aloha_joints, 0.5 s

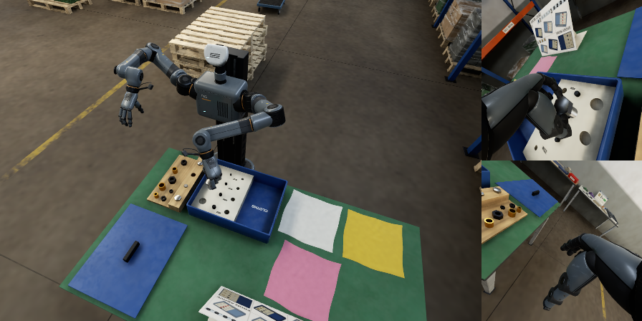R joints 80 129 -63 123 -71 63 -162, 429 -331 1060, 0 0 -100, 100 0 0, 96, tips 17 -13 122, 29 106 123, 6 107 125, -18 107 121. L joints 107 67 -97 111 77 -93 117, 606 213 987, 0 0 -100, -58 -82 0, 18, tips 17 -22 108, 26 -68 109, 6 -45 63, -14 -42 56. Torso joints 535. Base. Camera 1229 587 1985, -61 -23 -76, -38 92 3
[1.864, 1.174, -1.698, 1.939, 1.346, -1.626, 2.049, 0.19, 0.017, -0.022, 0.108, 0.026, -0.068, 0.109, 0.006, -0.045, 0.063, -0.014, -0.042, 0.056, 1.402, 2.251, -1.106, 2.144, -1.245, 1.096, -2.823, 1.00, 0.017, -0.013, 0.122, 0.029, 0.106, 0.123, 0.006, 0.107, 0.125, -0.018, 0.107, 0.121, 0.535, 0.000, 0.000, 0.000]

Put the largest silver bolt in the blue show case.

[1.807, 1.194, -1.724, 1.737, 1.313, -1.595, 1.976, 0.03, 0.018, -0.032, 0.105, 0.025, -0.057, 0.104, 0.006, -0.045, 0.063, -0.013, -0.043, 0.056, 1.401, 2.254, -1.108, 2.146, -1.245, 1.094, -2.824, 1.00, 0.017, -0.013, 0.122, 0.029, 0.106, 0.124, 0.006, 0.107, 0.125, -0.018, 0.107, 0.121, 0.535, 0.000, 0.000, 0.000]
